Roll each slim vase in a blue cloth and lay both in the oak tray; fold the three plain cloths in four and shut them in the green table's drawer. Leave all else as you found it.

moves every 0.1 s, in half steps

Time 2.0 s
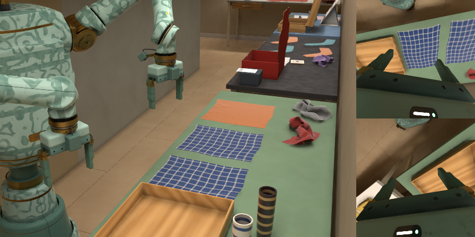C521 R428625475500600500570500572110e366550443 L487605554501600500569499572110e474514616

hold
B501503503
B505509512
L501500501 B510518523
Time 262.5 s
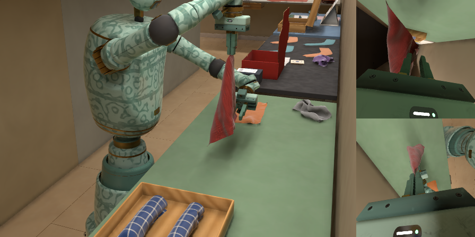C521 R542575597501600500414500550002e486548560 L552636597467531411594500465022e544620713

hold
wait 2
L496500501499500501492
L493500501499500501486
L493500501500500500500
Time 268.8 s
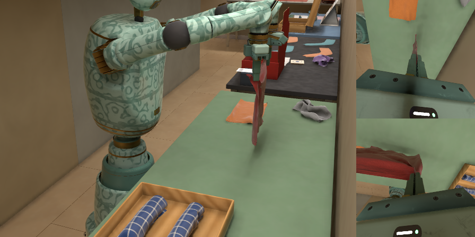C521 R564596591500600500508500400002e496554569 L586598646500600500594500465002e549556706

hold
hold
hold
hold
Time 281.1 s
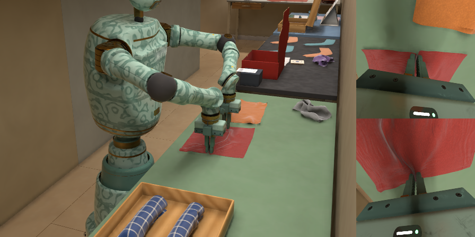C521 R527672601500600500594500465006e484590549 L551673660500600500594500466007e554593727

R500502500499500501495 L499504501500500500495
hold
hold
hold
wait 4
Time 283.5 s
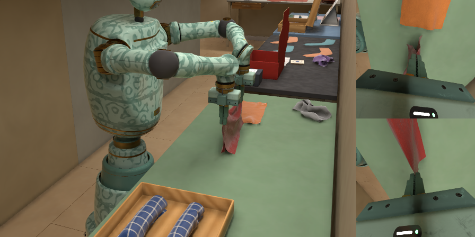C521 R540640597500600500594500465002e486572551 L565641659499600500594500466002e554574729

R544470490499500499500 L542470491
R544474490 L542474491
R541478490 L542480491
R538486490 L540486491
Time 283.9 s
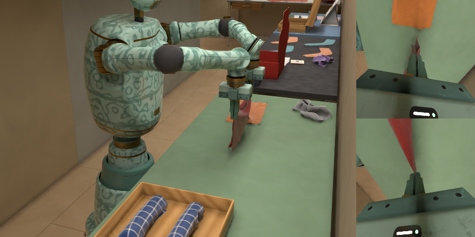C521 R549634596500600500594500465002e490569555 L574635657499600500594501465002e554573726

R535494490 L535494490
R533500490 L533498490
R528502491 L528500491
R527502493 L525502491
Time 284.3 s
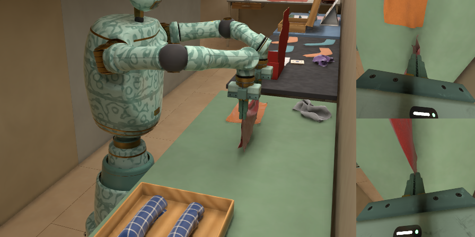C521 R556634594500600500594500465002e494569559 L581634656499600500594501465002e554574722

R523502494 L523502494
R516502496 L516502496
R508500497 L508500497
hold
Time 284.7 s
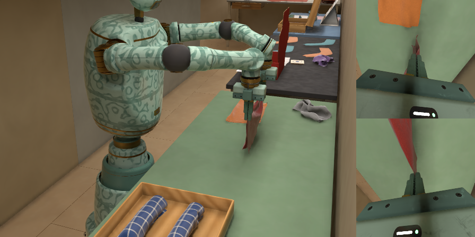C521 R560634592500600500594500465002e496570561 L585635654499600500594500465002e554575719

hold
hold
hold
hold
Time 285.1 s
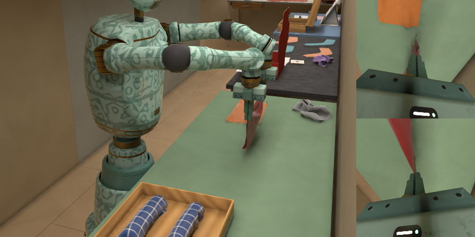C521 R560634593500600500594500465002e496570561 L585635654500600500594500465002e554575719

hold
hold
hold
hold
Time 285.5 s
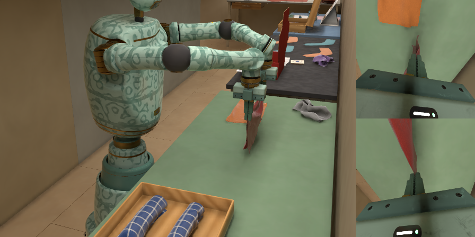C521 R560634592500600500594500465002e496570561 L585635654500600500594500465002e554575719

hold
hold
hold
hold
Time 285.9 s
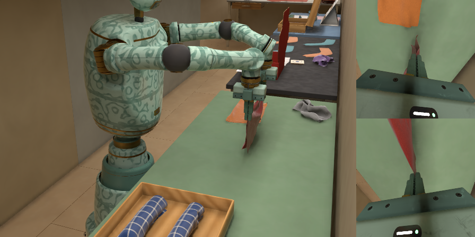C521 R560634592500600500594500465002e496570561 L585635654500600500594500466002e554575719

hold
hold
hold
hold
R497498497
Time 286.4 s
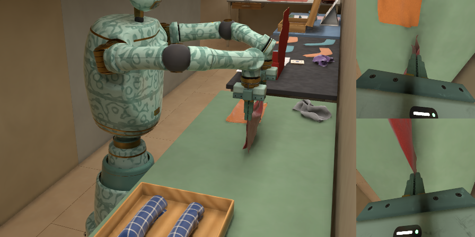C521 R560634592500600500594500465002e496570561 L585635654500600500594500466002e554575719

R496498496 L500498503
R497500494
R497500494 L500500503
R496498493 L500500503501500499500
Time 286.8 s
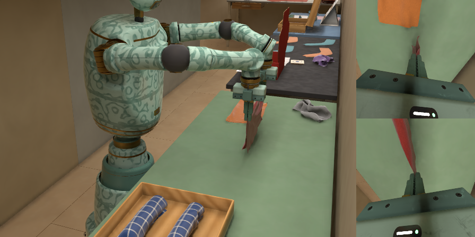C521 R560634591500600500594500465002e495570561 L585635655500600500594500465002e554575719

R496498496
L499498501
hold
hold
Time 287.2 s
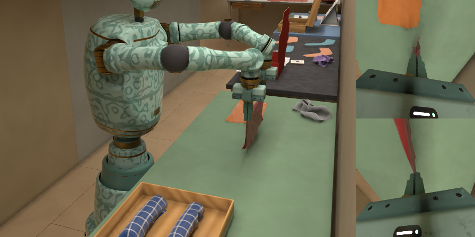C521 R560634591500600500594500465002e495570560 L585635655500600500594500465002e554575719

hold
R499498499
hold
hold
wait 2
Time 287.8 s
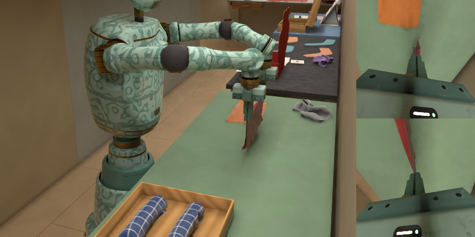C521 R560634591500600500594500465002e494570560 L585635655500600500594500466002e554575719

R490490479 L490488476
R480480455 L479480451e494482455
R474480438 L472480435e491484443
R476486439 L473486439e490490448
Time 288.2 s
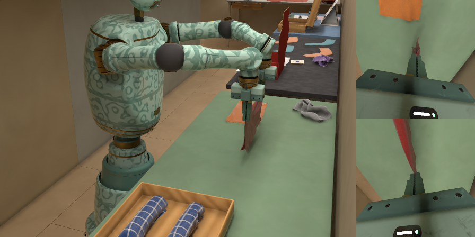C521 R557631582501600500594500465002e490568555 L582632646500600501594500465002e553572712

R484492465 L484492462
R500496503499502501500 L501496501
R531498582 L533498583
R556498643 L556498646
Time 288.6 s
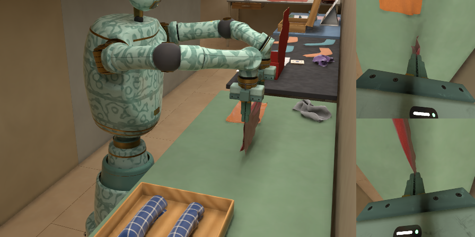C521 R557631584500600500593500464002e491567557 L583631647501600501594500465002e554572713

R544498620 L544500617
R510498535 L511500534
R470498425 L469496424
R447500363 L444498366
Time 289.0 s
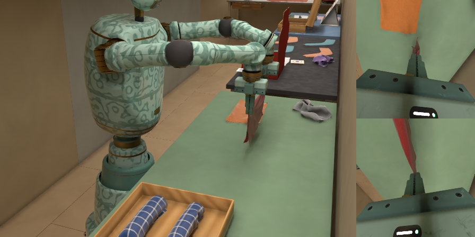C521 R561630593500600499593500464002e496567562 L586631657500600500594500466002e554573721

R457500398 L457500398
R486500475 L487500473
R523496562 L523500562e506492551
R543498607 L541500609
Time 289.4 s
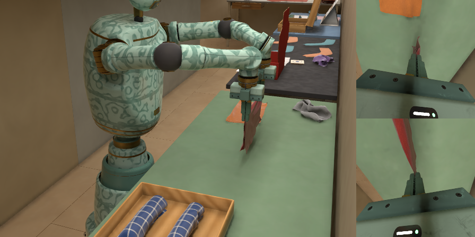C521 R557630585500600500593500464002e491567557 L583631649500600500594500465002e554572714

R531498582 L531498582
R507500524 L506498523
R482500459 L483496458
R469500424 L470498425
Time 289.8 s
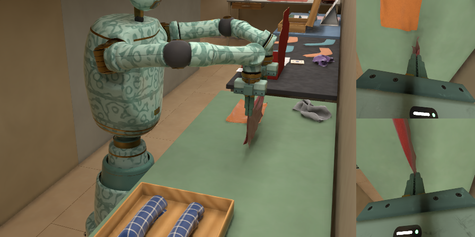C521 R560630592500600499593500464002e495568562 L586631656500600500594500465002e554572720

R476498442 L477500443
R493498484 L493500484
R510498527 L510498527
R517500548 L516500547
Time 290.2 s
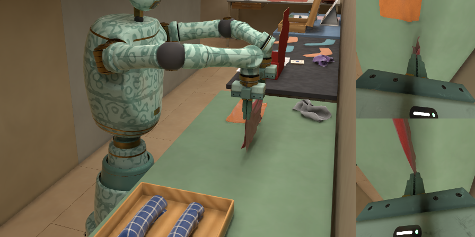C521 R558630587500600500593500464002e492567558 L584631651500600500594500466002e554572715

R509506528 L509504528
R497510500 L499512499
R493514487 L494512489
R497512494 L497510494
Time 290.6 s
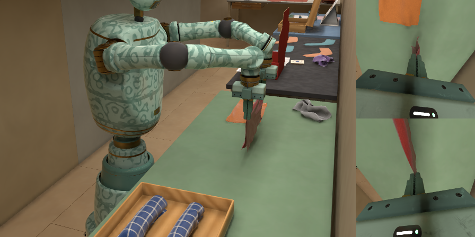C521 R559633589500600500593500464002e494569560 L585633653500600500594500465002e554573718

L499506501
hold
R499498499
hold
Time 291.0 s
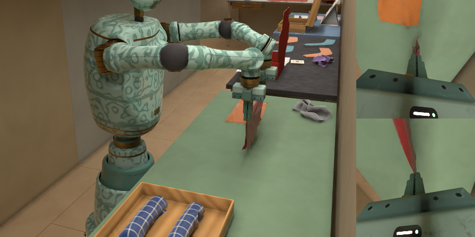C521 R559633589500600500593500464002e494569560 L585634653500600500594500466002e554574718

hold
hold
hold
hold
hold
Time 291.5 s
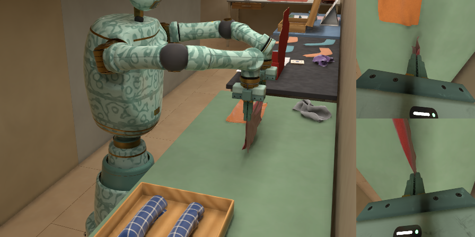C521 R559633589500600500593500464002e494569560 L585634653500600500594500466002e554574718

hold
hold
R496510501500498497500 L496510501499500499500
R492522503499498493500 L493522504497500494500
R489528503497500492500 L490528504497500492500
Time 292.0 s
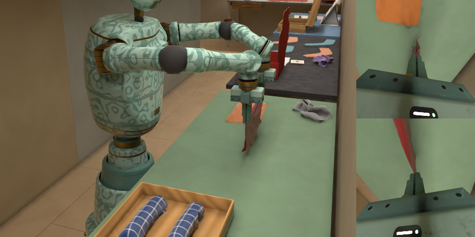C521 R558637589503600499594497465002e493570558 L584638653503600499594497466002e554575719

R487526504497500492500 L486528506497502492500
R483524506497500492500 L482526507497500492500
R477522509497500492500 L477522509496500490500
R472520511497500492500 L475518511494500492500
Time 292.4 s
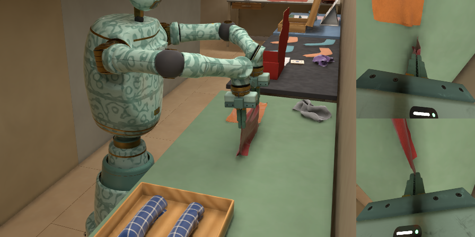C521 R555642591509600496593490465002e490573555 L580643655510599497593490465002e555577724

R470520513497500492500 L472520511496500493500
R470522513497500492500 L472522511497500492500
R472524511497500492500 L472524511497500492500
R469526511497500492500 L469528511497500492500
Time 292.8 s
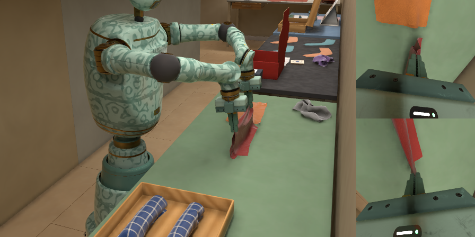C521 R549647593516599494592483465002e487575551 L574648657516599494592483466002e555579729

R469528511496500490500 L469528511496500490500
R468530513496500490500 L468530513496500490500
R468530513497500492500 L468530513497500492500
R469530511497500492500 L470530513497500492500
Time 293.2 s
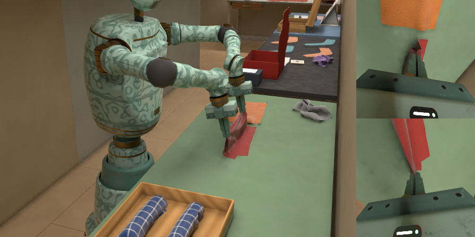C521 R542654595523597491591476466002e484578549 L567655659523597492591476466002e554583733

R470528513497500492500 L472528511497500492500
R472526511497498492500 L470528510496500493500e499510507
R472526511499500493500 L473526510496500493500
R473526510499500493500 L473524510497500492500
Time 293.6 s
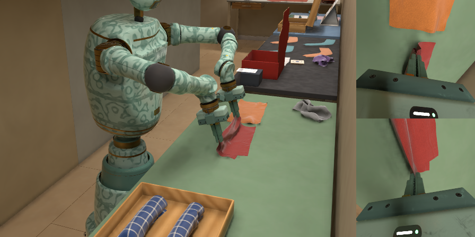C521 R536660598528595490589470466002e482582547 L561661661528595489589470467002e554585735

R473524510497500494500 L475524511499500493500
R475524509497500494500 L476524510497500494500
R477522509497500494500 L477522509497500494500
R479518510497500494500 L477520509499500496500
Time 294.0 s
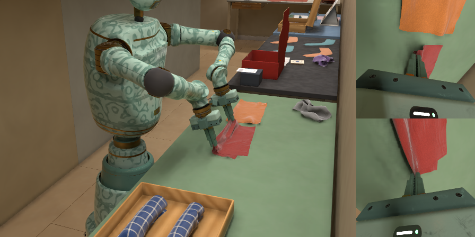C521 R531665599533594487588465467002e482585547 L556666663533594488588465468002e553589736

R479516510 L479516507499502496500
R482516507500500497500 L482514507
R482514507500500497500 L482514507499500499500
R484512504 L486512506
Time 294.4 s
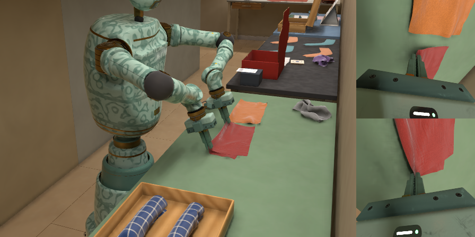C521 R527668601535593487587463467002e482588547 L553669665534593487587463468002e553592736

R487508504 L489508503500500497500
R494504503 L493504501
hold
hold
hold
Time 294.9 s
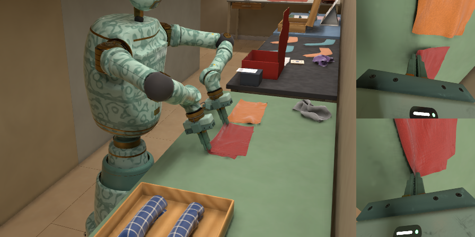C521 R526669601535593487587463467002e482589547 L552670665535593487587463467002e553593736

R496498501500500500515 L497498503500500500515
R493496501500498503517 L494496503500500500517
R490492504501498504500 L492492503
R487486504501500504500 L489486506
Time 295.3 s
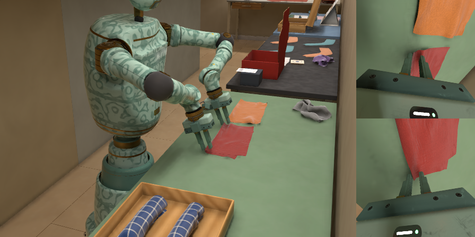C521 R525669602533594488588465468019e482589547 L551670665535593487587463468019e553593736

R486478506501502504500 L486478506
R484474507501500504504 L486474506500500500504
R489472506503500506500 L490470504
R493470501501500507505 L494470503500500503505
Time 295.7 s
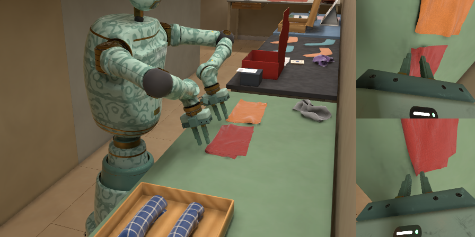C521 R522664603530595489589468467023e481585546 L548664667535593487587463468023e553590737

R503464497503500508500 L503466500504500510500
R510462496504500513504 L510462499509500517504
R518460493504500516500 L516462496511500523500
R521462490506500517504 L518462493511498525504
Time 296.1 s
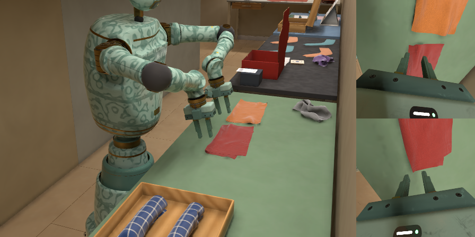C521 R524656602521597491591477466032e480580546 L550657666524597491590474466032e553583737

R524464490507500516500 L523464491510498524500
R527468484507502516504 L525466489507500521504
R528472480506500517500 L530470487507500518500
R531472477506500517504 L532474487506500517504
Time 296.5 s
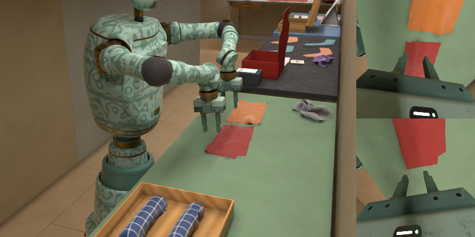C521 R530649599509600497593490465040e481576546 L555650664508600497593492466040e554578735

R528476480504500516500 L531478489504500513500
R523482483504500513500 L525482491504500510500
R511490491 L514488494503500506500
R503496497
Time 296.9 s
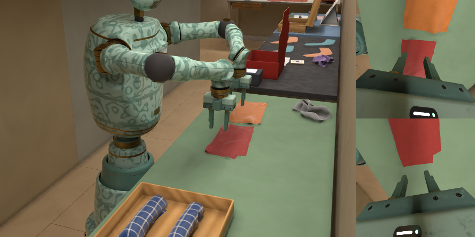C521 R534645596500600500594500465044e483574548 L561646662500600500594500465044e554576732

hold
hold
hold
hold
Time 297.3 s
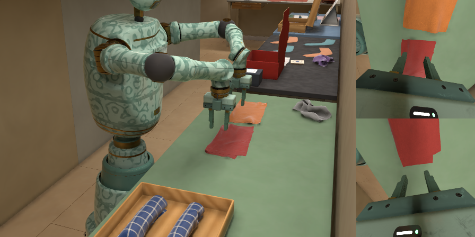C521 R534645596500600500594500465044e483574548 L561646662500600500594500465044e554576732

R504502501500510500500 L501504501
R510506501500518500500 L504508501
R514508503500524500500 L507510501
R514510503500526500500 L507510499
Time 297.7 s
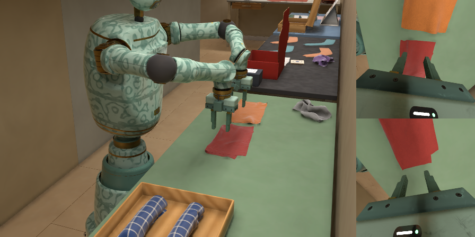C521 R537646596500600500588500452044e484575549 L562648662500600500594500465044e554577732

R517510503500530500500 L507512499
R517510503500532500503 L508512500500500500503
R518512504499534499500 L511514500
R520514506499536499500 L511516500
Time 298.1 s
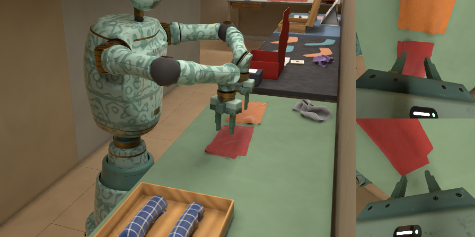C521 R541649597500600499574500433047e487578551 L564651662500600500594500465047e554579731

R521514504501536499500 L511516500
R523512503501538499500 L511514500
R521514504500538500500 L508514500
R523514506500538500500 L508516500
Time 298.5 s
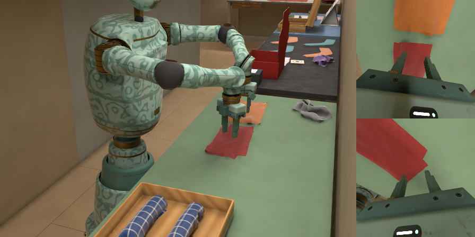C521 R546652598500600500552500415047e490581554 L567654662500600500594500465047e554582730

R521514507500536500500 L508516500
R521514504499536499500 L510516499
R518516504499534499500 L508516500
R518516504500534497500 L507516501
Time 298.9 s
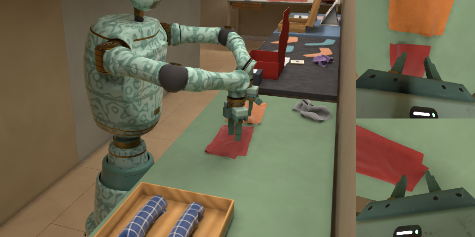C521 R550656599500600500528500404047e493585557 L569658662500600500594500465047e554584729

R518516504501534499500 L507516501
R520518506500536500500 L506516500
R521520504500536500500 L504518499
R520522506499536499500 L506518500
